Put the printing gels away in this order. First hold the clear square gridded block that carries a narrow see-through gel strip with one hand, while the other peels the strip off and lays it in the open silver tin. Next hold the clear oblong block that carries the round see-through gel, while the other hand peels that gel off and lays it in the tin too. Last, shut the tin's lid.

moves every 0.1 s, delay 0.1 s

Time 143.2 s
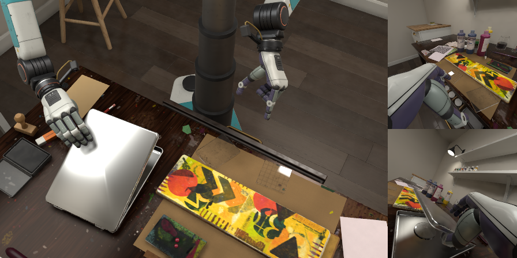C554 R431701389547576456532439428051t515514622i521579623m504580623r488580619l472581606e394613468 L538695409453582467440498580058t515505622i516401620m506463587r492469578l481468570e584655518

R504517509497498508500t500497499i500503500m500503500r500503500l500503499
R502515508497499508500
R499512508497499506500l500501500
R495507507499499503500
R493503505500499502500
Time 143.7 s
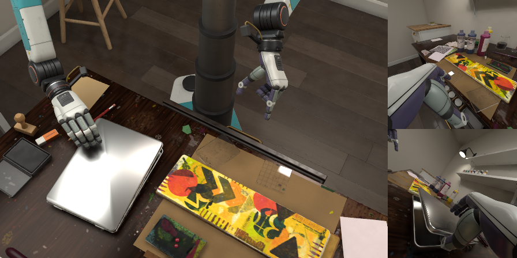C554 R432710394538579452544439433058t515510621i521583623m504583623r488584619l472585606e397619471 L538695409453582467440498580058t515505622i516401620m506463587r492469578l481468570e584655518

R491500504500500501500t500501501
R491500504
R491500505t500502501
R494500504
R497500501t500501500
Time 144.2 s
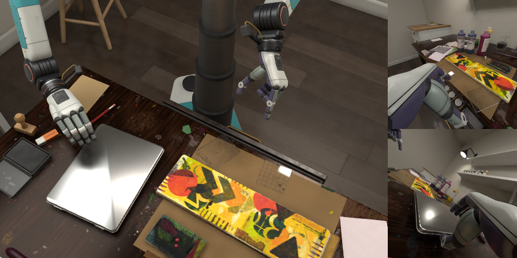C554 R428711396537580452545440434058t515510622i521583623m504583623r488584619l472585606e397618472 L538695409453582467440498580058t515505622i516401620m506463587r492469578l481468570e584655518

hold
hold
hold
R499491501t500497500i500504500m500504500r500503500l500503499
R496480502t500498500i500502500m500502500r500502500l500502500
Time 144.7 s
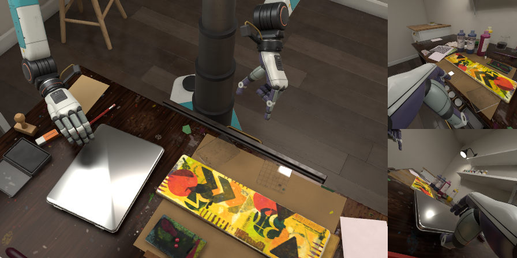C554 R427711397537580452545440434057t515512622i521583623m504583623r488584619l472585606e397618472 L538695409453582467440498580058t515505622i516401620m506463587r492469578l481468570e584655518

R494470503t500495500i500505500m500505500r500505500l500504499
R493463504t500498500i500501500m500501500r500502500l500501500
R493460504t500496500i500504500m500504500r500504500l500504499
R494463503t500499500i500501500m500501500r500501500l500501499e487460494
R496472502t500496500i500504500m500504500r500504500l500504498
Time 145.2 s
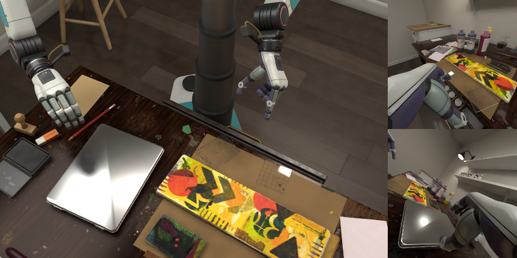C554 R423693398536580453545440433067t515507622i521589623m504588623r488589619l472589604e389601471 L538695409453582467440498580058t515505622i516401620m506463587r492469578l481468570e584655518

R497482501t500493500i500506499m500507500r500507500l500505498 L500499500
R498491501t500490500i500509498m500510500r500510500l500506498
Rt500489500i500510498m500511500l500506497
R501499499t500490500i500509498m500510500r500509500l500507496 L500500499
R501500499i500506498
